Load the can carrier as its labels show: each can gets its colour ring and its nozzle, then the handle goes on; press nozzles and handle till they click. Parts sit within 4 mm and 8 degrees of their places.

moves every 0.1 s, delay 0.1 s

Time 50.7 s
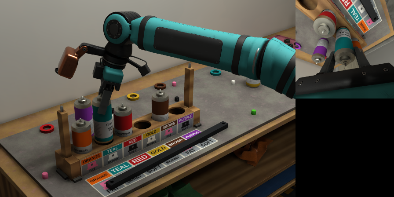C526 R466644518470595495516500401051

R501530499
R501528499
R501521500
R501510500
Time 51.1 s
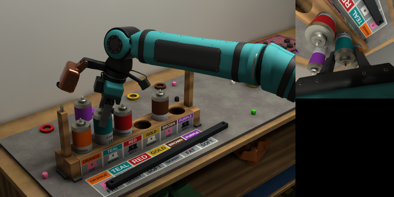C526 R466654518470595495516500401051

hold
hold
hold
R501500499500500500510
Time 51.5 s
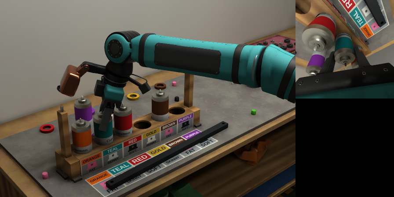C526 R466655518469595495516500401051

hold
hold
hold
R501497500
R501490500
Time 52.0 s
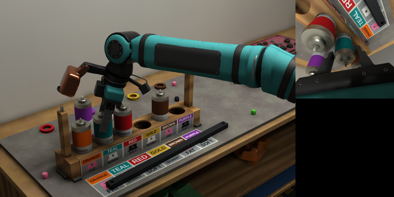C526 R466655518469595495516500401061

R500481500
R499467502500500499500
R497459505500499498503
R491459516501497495500
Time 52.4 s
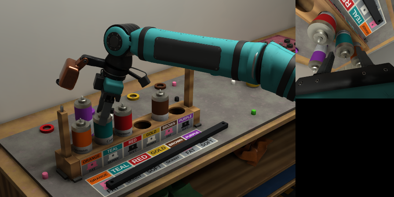C526 R466646519470595495516500401064

R485469526502495491513
R478483538503493488500
R473496545503492485500
R472504548504491485500
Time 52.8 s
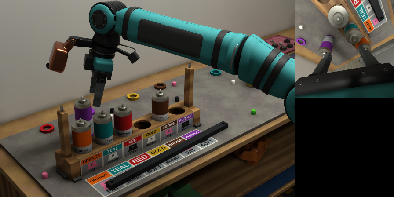C526 R459639530482598496524500403077

R473508546504492485500
R478507538504493488500
R485505527503495491500
R492502515502497495500
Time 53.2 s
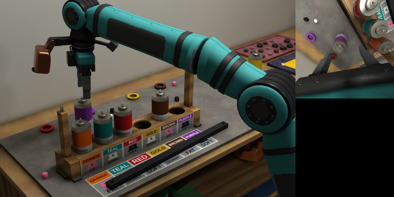C526 R451641544498600499532500405077

hold
R500499501
hold
hold
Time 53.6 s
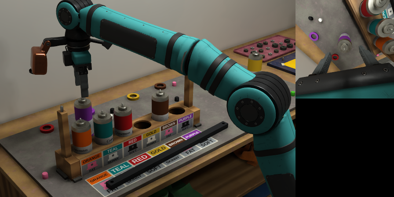C526 R450642545500600500533500406077

hold
R501509500
R501520500
R500530500
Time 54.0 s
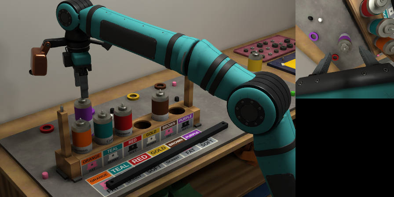C526 R450644545500600500533500406077

R500532499
R501526499
R501519499
R501512500
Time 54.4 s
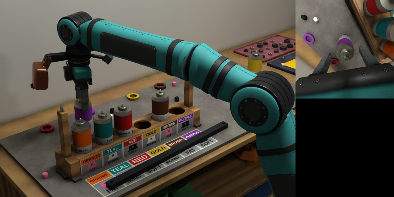C526 R450654545500600500533500406077

R501510499
hold
R501502499
hold
